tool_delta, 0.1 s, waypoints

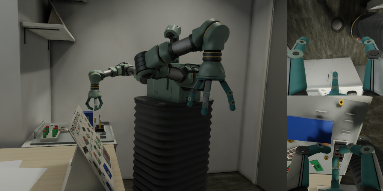R -334 338 1658, 0 100 0, 98 0 -20, 24, tips 0 -20 132, 18 10 133, -17 10 132. L 220 136 780, 0 100 0, -60 0 80, 142, tips 0 82 147, 71 -41 147, -71 -41 147. Base. Camera 470, 0 13 99, 100 -3 0

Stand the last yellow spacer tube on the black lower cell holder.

R594462517500500502499t500500500i500500500m500500500 L500499501500500500500 B500500500
